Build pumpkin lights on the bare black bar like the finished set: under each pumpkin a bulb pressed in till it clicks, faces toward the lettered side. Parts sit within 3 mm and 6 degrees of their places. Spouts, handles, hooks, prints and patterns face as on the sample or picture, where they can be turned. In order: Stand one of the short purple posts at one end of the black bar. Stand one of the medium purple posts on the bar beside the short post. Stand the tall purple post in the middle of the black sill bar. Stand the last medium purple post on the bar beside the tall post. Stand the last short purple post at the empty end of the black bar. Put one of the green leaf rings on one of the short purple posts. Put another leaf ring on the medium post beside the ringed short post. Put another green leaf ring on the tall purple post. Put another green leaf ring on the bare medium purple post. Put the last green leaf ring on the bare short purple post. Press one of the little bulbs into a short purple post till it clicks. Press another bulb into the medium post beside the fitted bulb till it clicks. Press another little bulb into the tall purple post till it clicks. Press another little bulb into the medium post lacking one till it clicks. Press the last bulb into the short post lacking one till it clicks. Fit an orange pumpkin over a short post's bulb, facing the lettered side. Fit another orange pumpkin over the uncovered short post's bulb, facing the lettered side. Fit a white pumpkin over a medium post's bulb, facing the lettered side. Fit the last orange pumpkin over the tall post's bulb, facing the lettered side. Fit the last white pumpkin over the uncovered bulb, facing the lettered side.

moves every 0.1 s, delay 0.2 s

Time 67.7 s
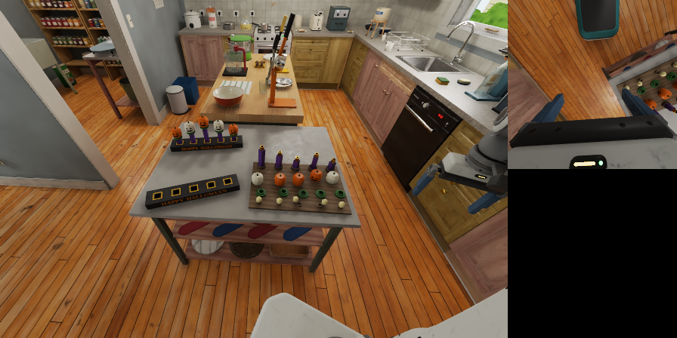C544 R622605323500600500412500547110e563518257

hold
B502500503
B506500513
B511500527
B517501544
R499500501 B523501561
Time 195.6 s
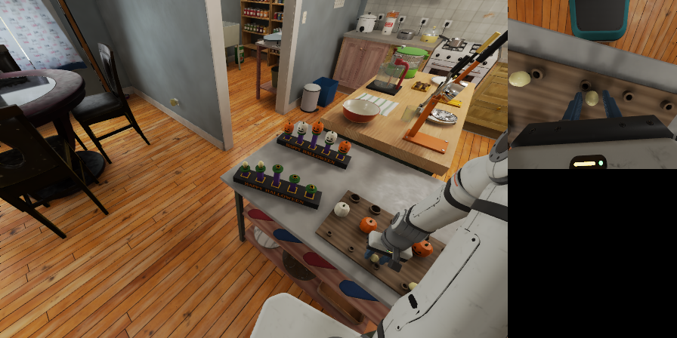C544 R607680316500600500409500541031e585535288

hold
hold
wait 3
R500491500
R498482502
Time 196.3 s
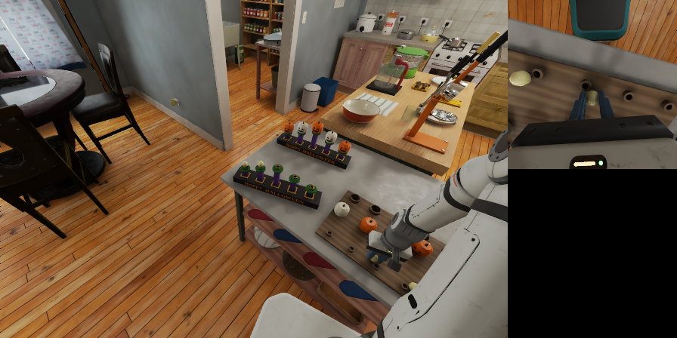C544 R607680316501600500409500541022e585535288

R489472511
R479467521
R471467532500500501500
R466471537
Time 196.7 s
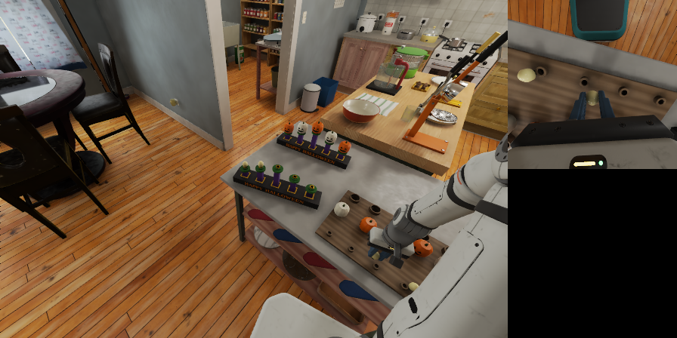C544 R604672319501600500409501541022e578529284

R463475539
R462477540
R462479540
R462480541
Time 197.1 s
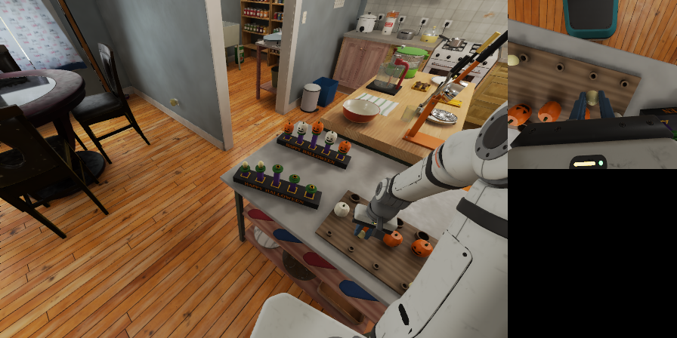C544 R589659336500600500409500541022e567526284

R462480541
R462480541501500501500
R462480540
R462480540
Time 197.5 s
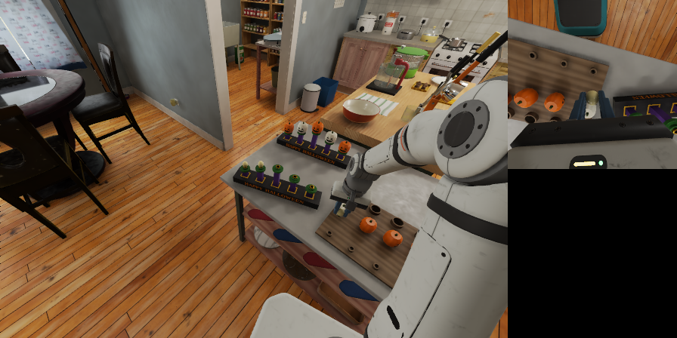C544 R575652350500600500409500541022e559527287

R462479541
R462479541
R462480541
R462480540501500501500
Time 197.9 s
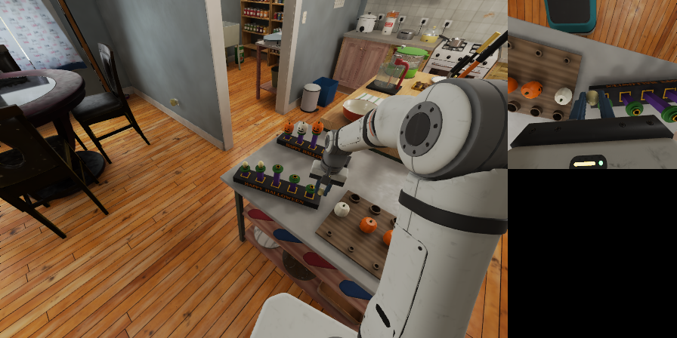C544 R560643367500600501409500541022e553530293

R462481541
R461483541
R461488542500500501500
R461494541
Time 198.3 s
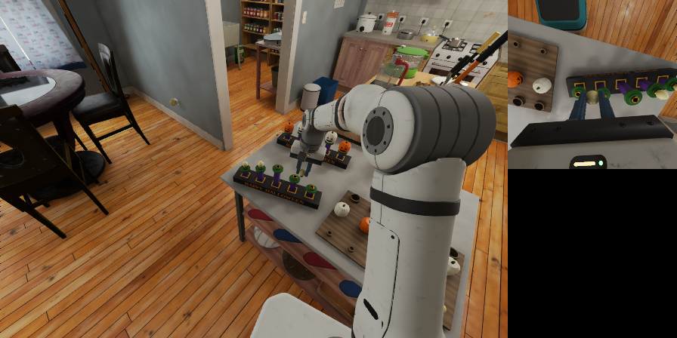C544 R544635384499600501409499541022e546536302

R468508535
R476520526
R488523514
R496518505
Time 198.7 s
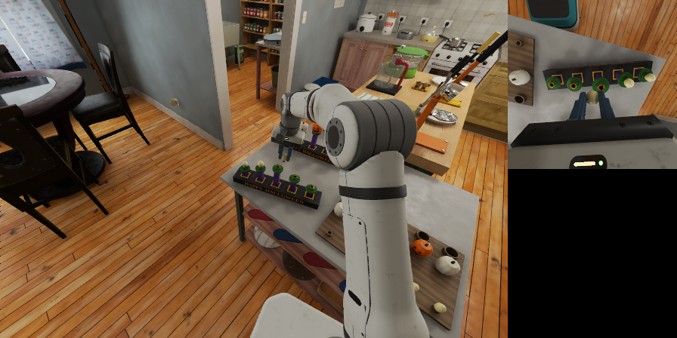C544 R530635400499600501409498541022e540547313

R500510500
hold
hold
hold
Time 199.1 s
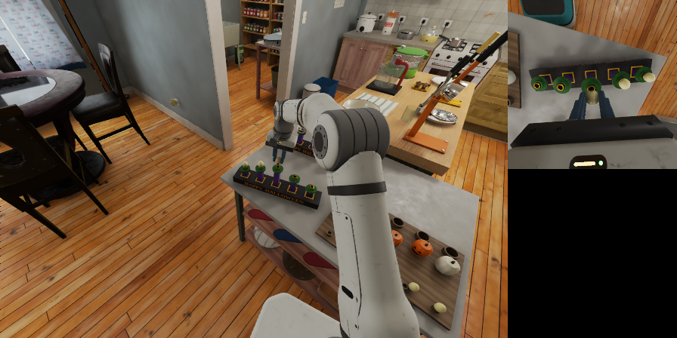C544 R528642402498600501409498541022e539549316

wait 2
R501504499
R501509499
R501513499
R500515500
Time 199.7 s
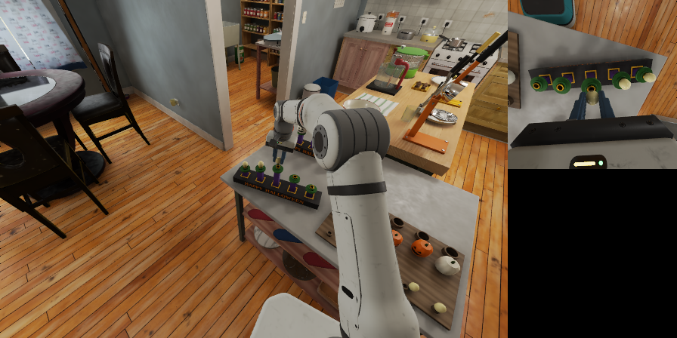C544 R528643402498600501409498541022e540549316

R500516500
R500516500
R500519499
R500522500
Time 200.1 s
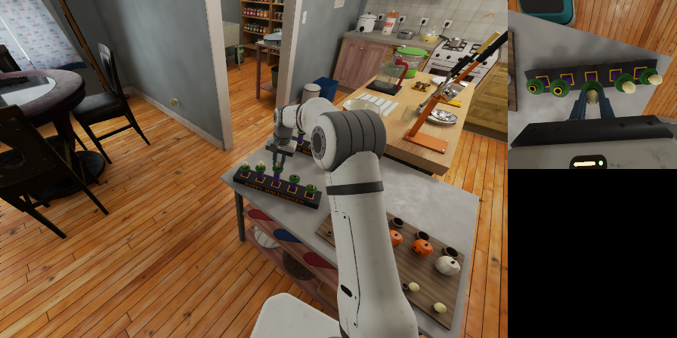C544 R528647403498600502409498541022e539551318

R500523499
hold
hold
R499509500
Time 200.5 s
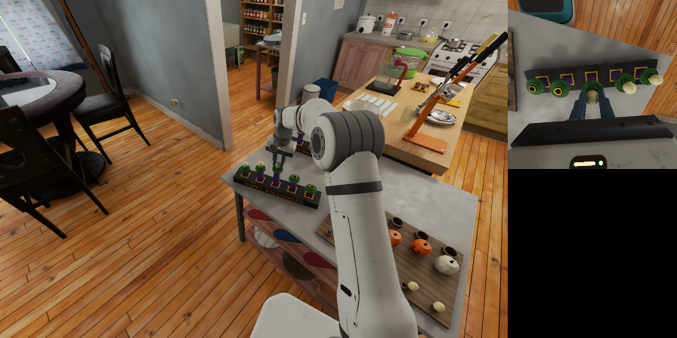C544 R528647403498600502409498541022e539551319

R499497500
R500495500
hold
R500497500
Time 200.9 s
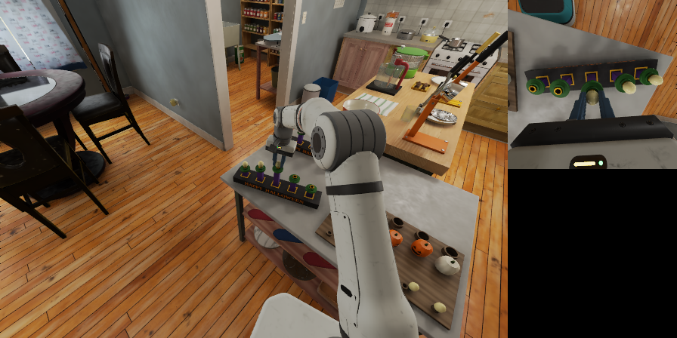C544 R528646402499600501409498541022e539550316

hold
hold
hold
R499503500
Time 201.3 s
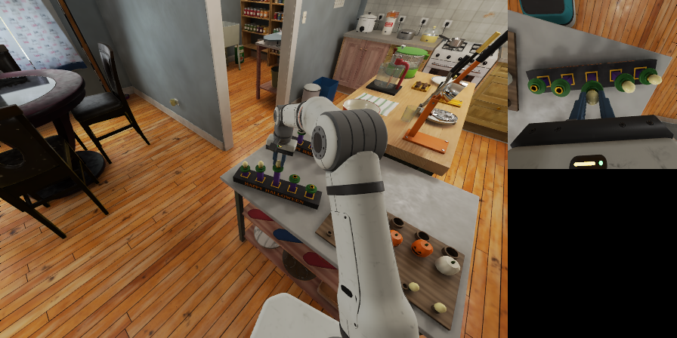C544 R529646402499600501409498541022e539550316

R499506500
R499506500
hold
hold
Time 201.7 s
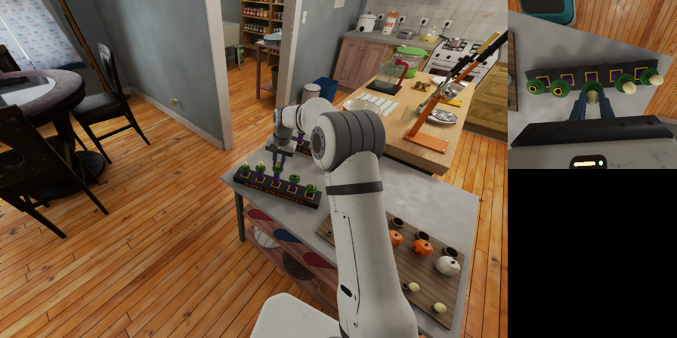C544 R528647402499600501409499541022e539551317

R500502500500500501512
hold
hold
hold
hold
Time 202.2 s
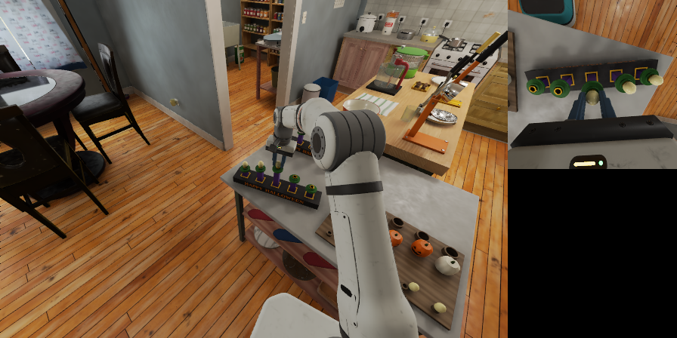C544 R528647402498600501409498541034e539551317

hold
R500496500
R500488500
R502476497
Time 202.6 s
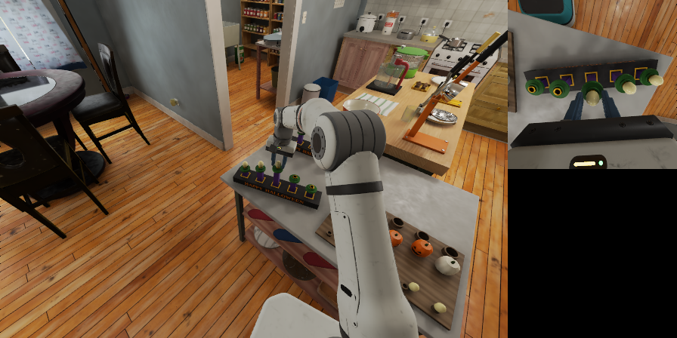C544 R528647402498600501409498541034e540551317

R506466493
R516466483500500500504
R528477471
R536490461
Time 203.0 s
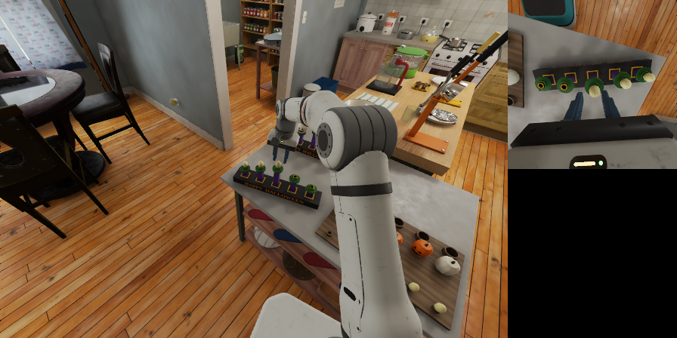C544 R531635399498600501409498541034e541545311

R539500458
R539506458500500499500
R539510459
R539511459
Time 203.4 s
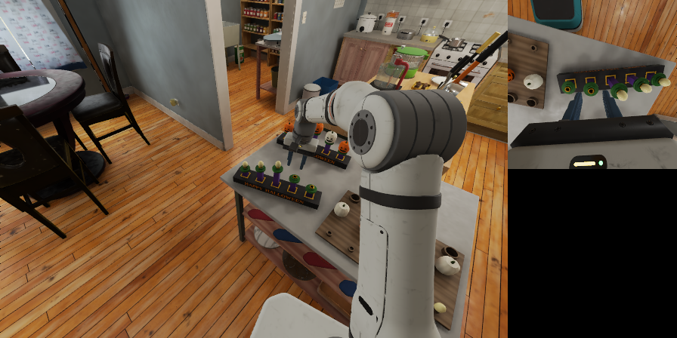C544 R548635380498600502409498541038e548533299

R539512459
R539513459
R539513459
R539512459499500499500
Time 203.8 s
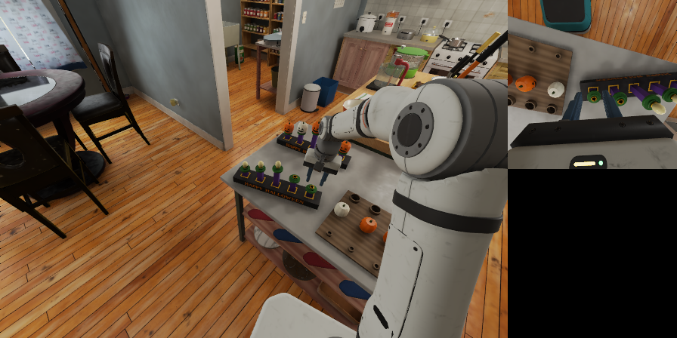C544 R564640363498600502409498541038e554527289

R538512459
R538512459
R539513459
R539513459
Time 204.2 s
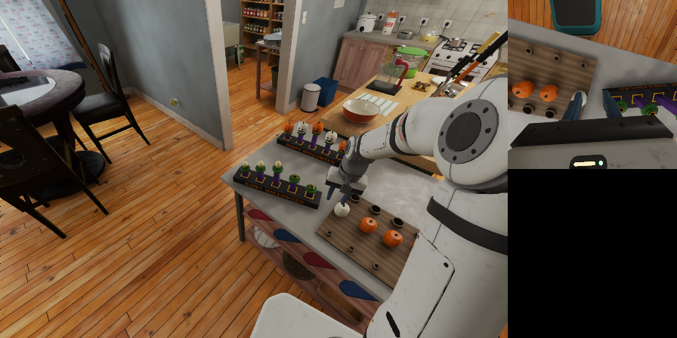C544 R578644349499600501409498541038e560524281

R539512459
R538512459
R539513459
R539513459499500499500
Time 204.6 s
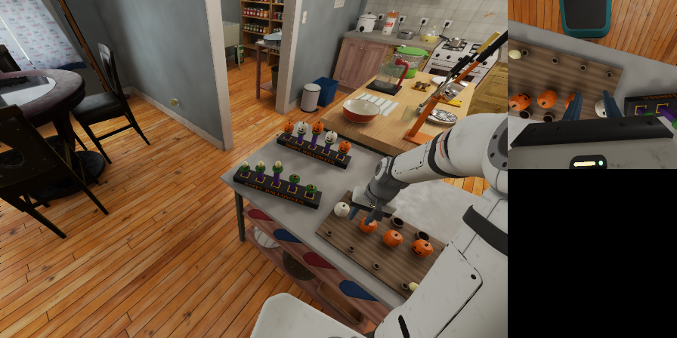C544 R593650332499600501409498541038e566522275

R539512459
R539512459
R539514459
R538516460
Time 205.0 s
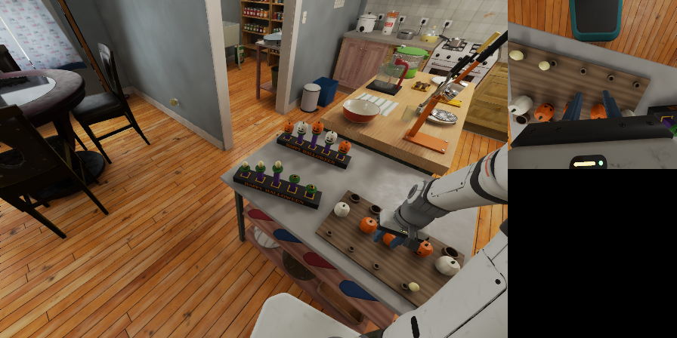C544 R609655314499600501409499541038e573523270

R538519461
R535522464
R529527470
R520527480
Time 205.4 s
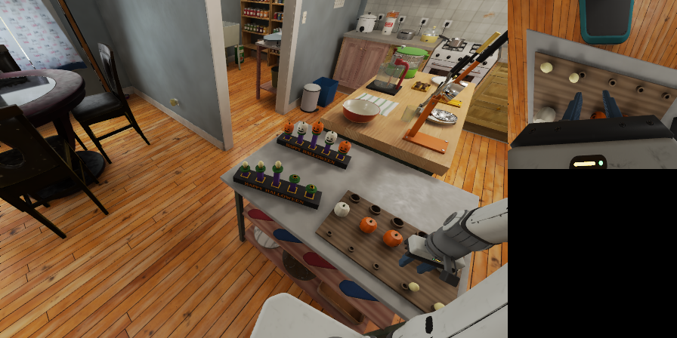C544 R624662298499600501409499541038e584525268

R510523492
R503514498
R500506501
R500501500500500499500
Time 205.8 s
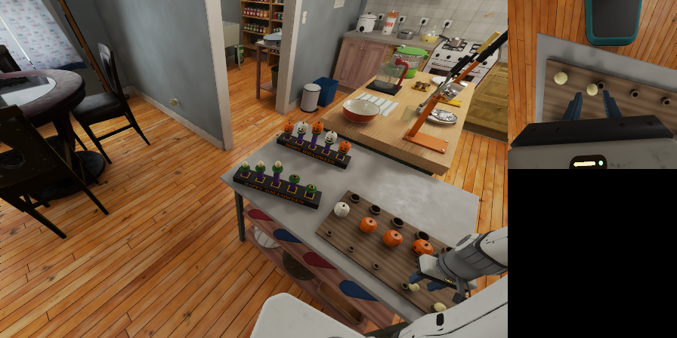C544 R629672293499600500409499541038e593530270

hold
hold
hold
R500509500
R500517500
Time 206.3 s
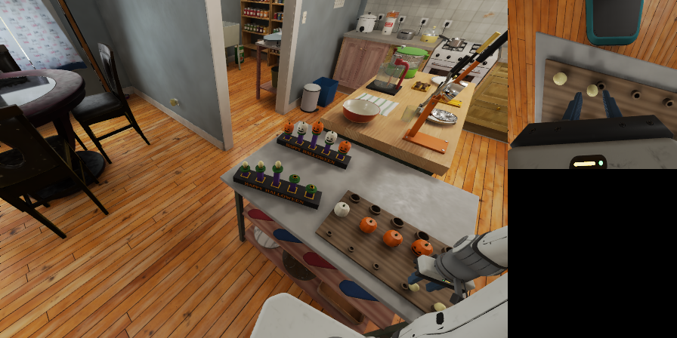C544 R629672293500600500409500541038e593530270

R501521500
R501517500
R500510500
hold
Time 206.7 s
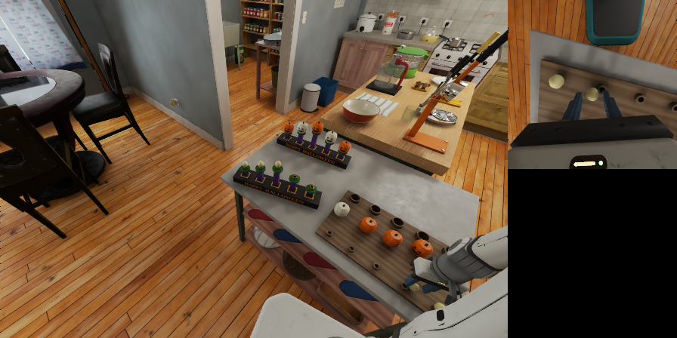C544 R629678293500600500409500541038e599535273

hold
R500500500500500500462
hold
hold
hold
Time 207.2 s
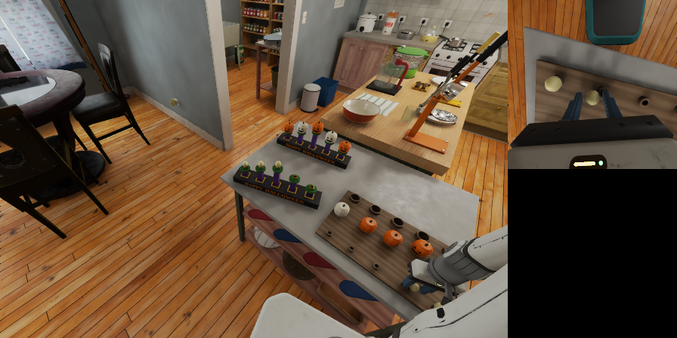C544 R629680293500600500409500541038e599535274

hold
hold
hold
hold
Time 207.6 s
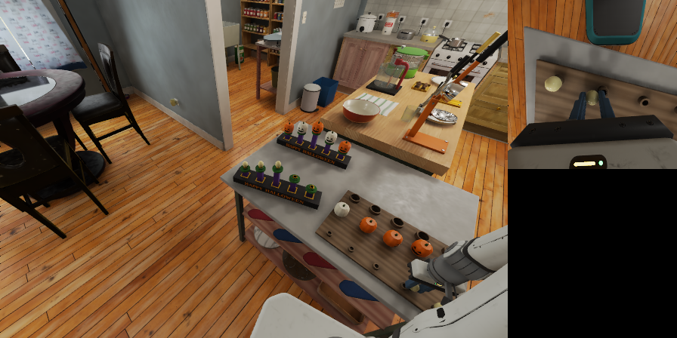C544 R629680293500600500409500541022e599535274

R499491500
R498482502
R490473512
R480470523
R471471534
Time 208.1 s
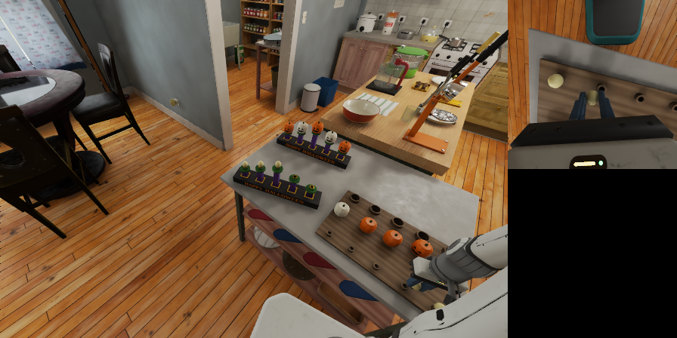C544 R626672296500600500409500541022e594531272

R466475539
R465480542
R464482543
R464484544
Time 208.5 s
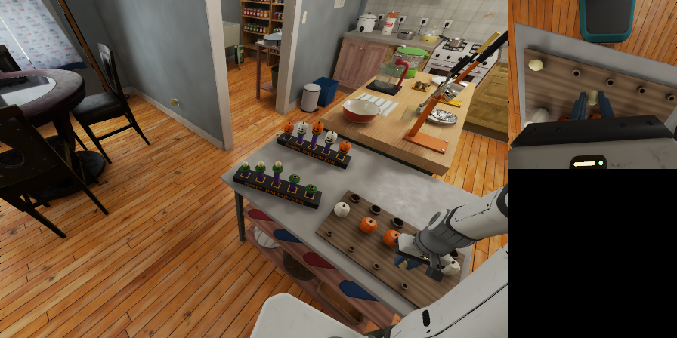C544 R613663312501600500409501541022e580526274

R463484544
R464485544
R463485544
R463485544
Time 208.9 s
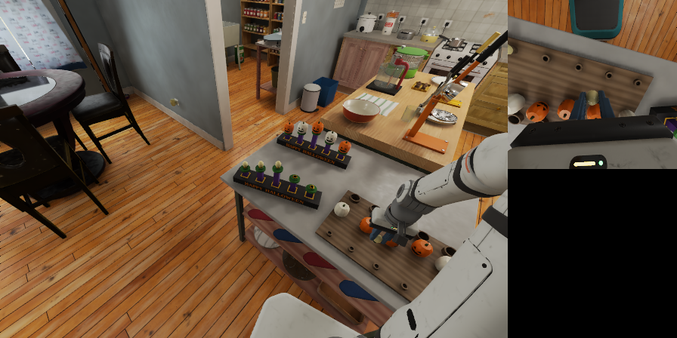C544 R600657328501600500409501541022e571525278

R463485544
R464485544
R464485544
R464485544500500500500
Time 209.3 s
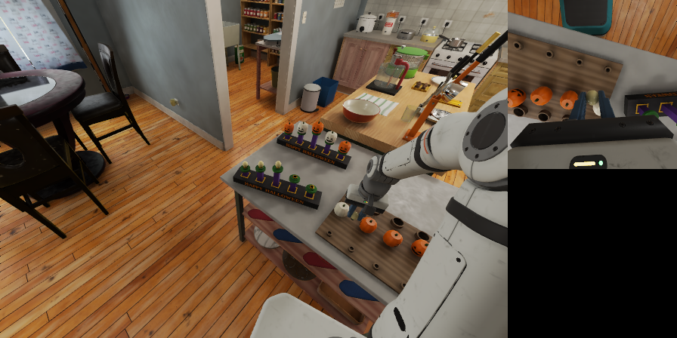C544 R584650348501600500409501541022e564526284

R463485544
R463485543
R464485543
R464486544
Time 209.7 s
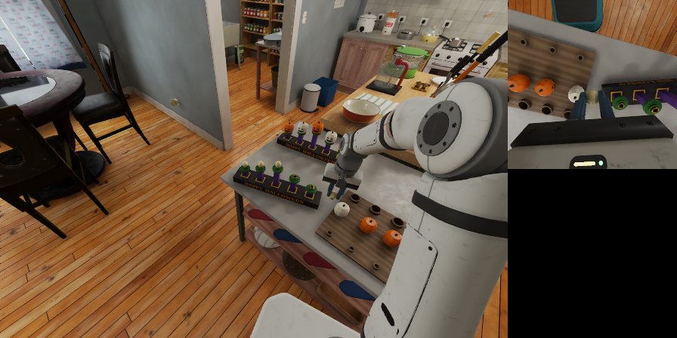C544 R571644364501600500409501541022e558529291

R463489544
R463493545
R464499543
R470512536
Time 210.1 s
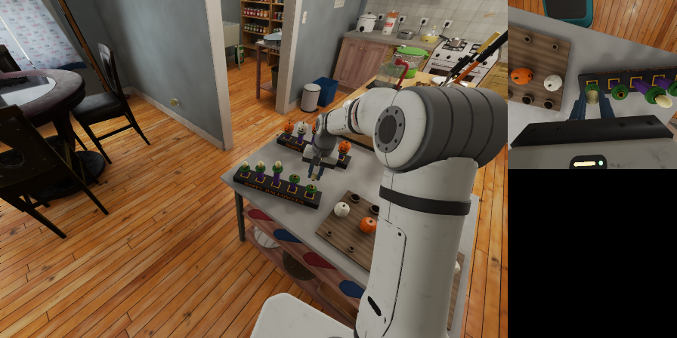C544 R556640382501600500409501541022e552536301

R478524526
R489525514
R496519505
R500509500
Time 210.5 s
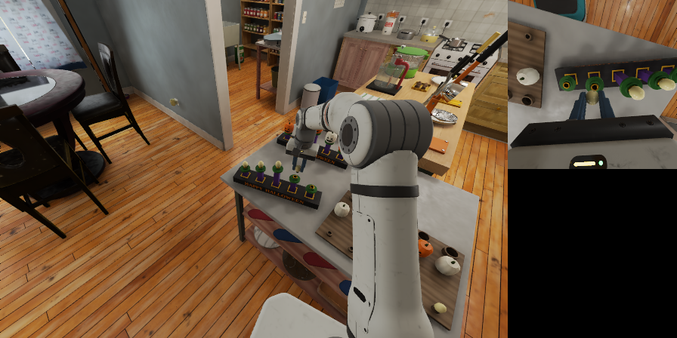C544 R547648394501600500409501541022e547545312

hold
hold
R500504499
R500509499
R500514500
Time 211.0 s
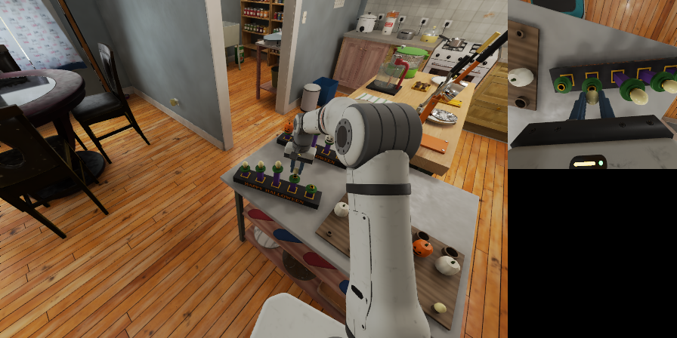C544 R547650394501600500409501541022e547546313

R500515500
R500515500
R500515500
R500519500
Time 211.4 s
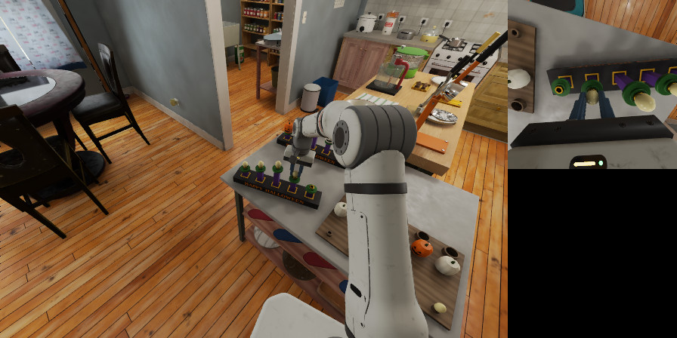C544 R547654394501600500409501541022e547547315

R500522500
R500522499
hold
hold
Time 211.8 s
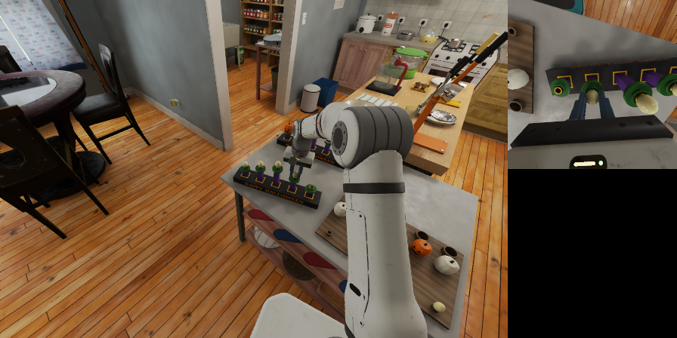C544 R547655395501600501409500541022e547548316

R500509500
R500498500
R500496500
R500495499
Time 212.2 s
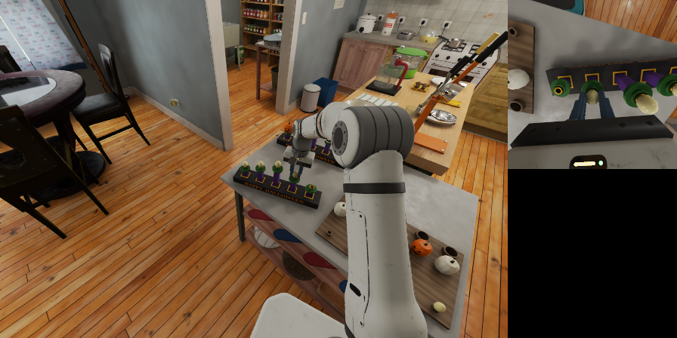C544 R547654394501600500409501541022e547547314

hold
hold
hold
R500503500
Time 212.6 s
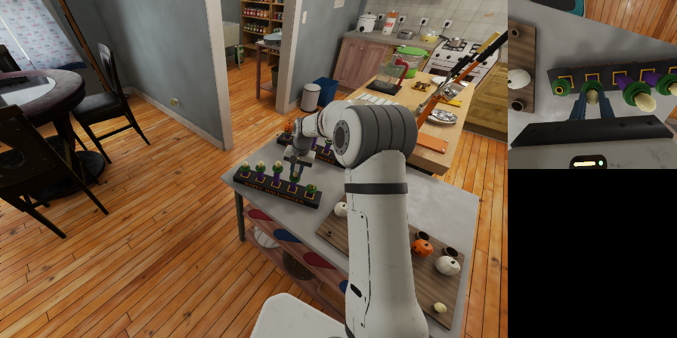C544 R547653394501600500409501541022e547547314

R499507500
hold
R500503500
hold
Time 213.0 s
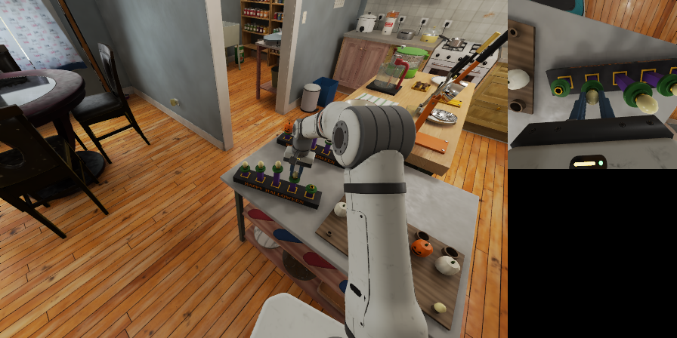C544 R547655394501600500409501541022e547547315

hold
R500503500500500500512
hold
hold
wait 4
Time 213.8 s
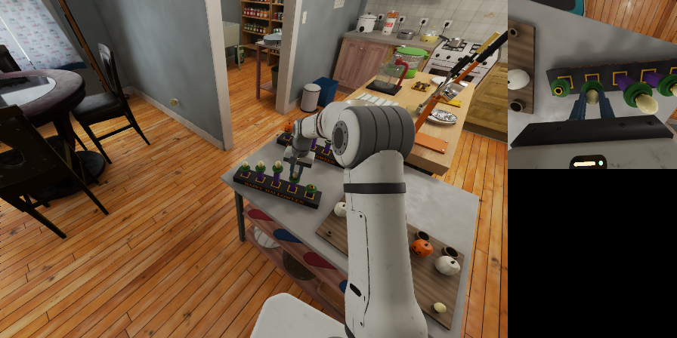C544 R547654394501600500409501541023e547547315

hold
R500495499
R500488500
R502479498
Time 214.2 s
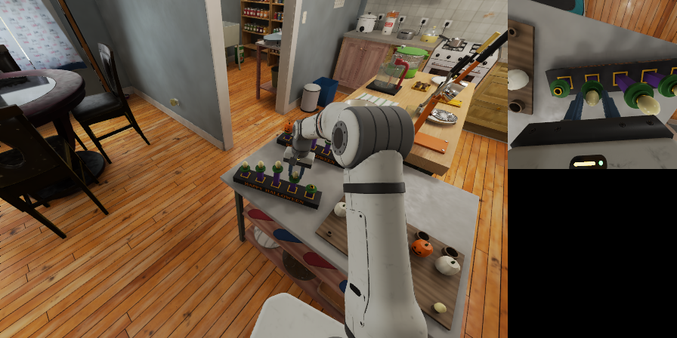C544 R547655394501600500409501541034e547547315

R505472494
R513474483500500500504
R524483470
R533493460
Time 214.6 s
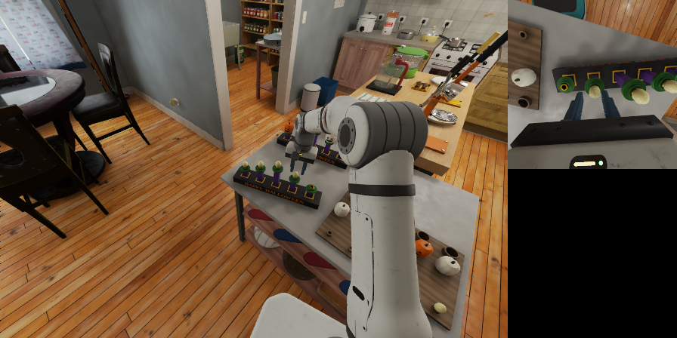C544 R549645391501600500409501541036e549542309

R537499457
R536504456
R536506456
R536507456
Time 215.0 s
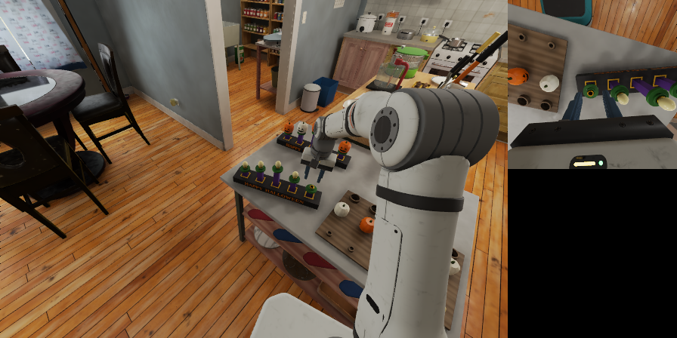C544 R563644374501600501409500541038e555533297

R537507456
R536508456
R536508457
R536508457
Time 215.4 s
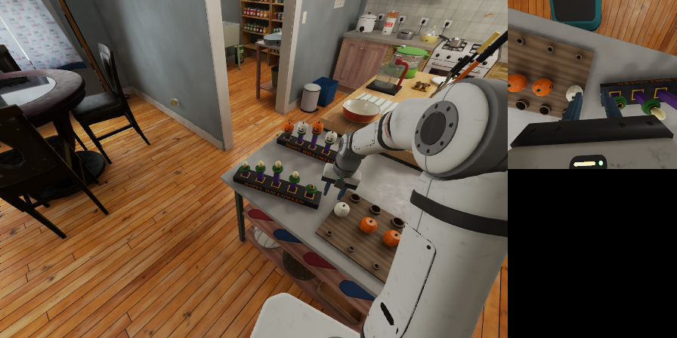C544 R577647356500600501409500541038e560527288

R536508457
R536507456
R536507456
R536507456
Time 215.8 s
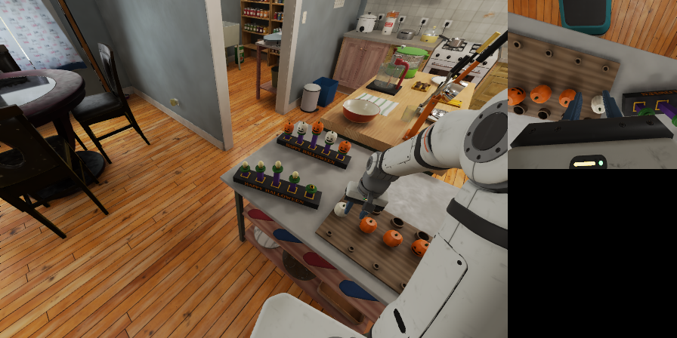C544 R592651338500600501409500541038e566524279

R536508457
R537508457
R537508457
R537507457
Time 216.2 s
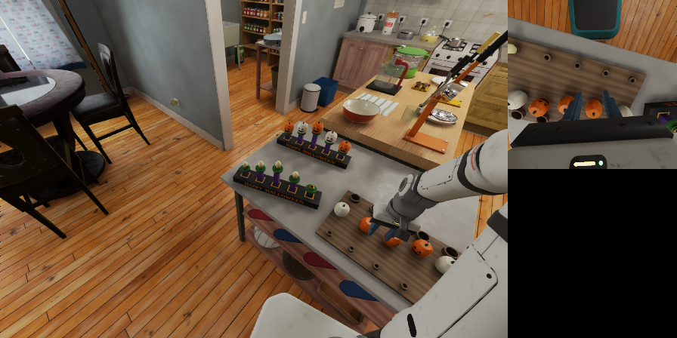C544 R609654318500600501409500541038e572523272

R536507456
R536508456
R537510457499500500500
R537511458
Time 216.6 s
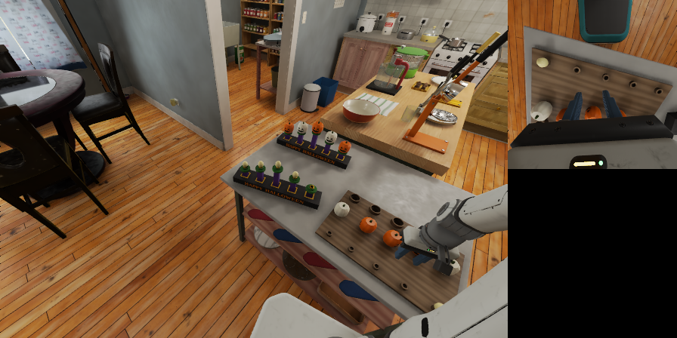C544 R621657302500600501409500541038e579523266

R537513458
R533518461
R528524468
R519526479
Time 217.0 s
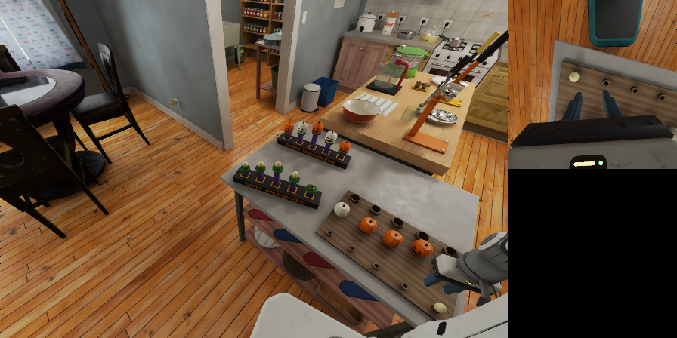C544 R635662285500600500409500541038e590526262

R509522490
R502513498500500500500
R500506500
hold
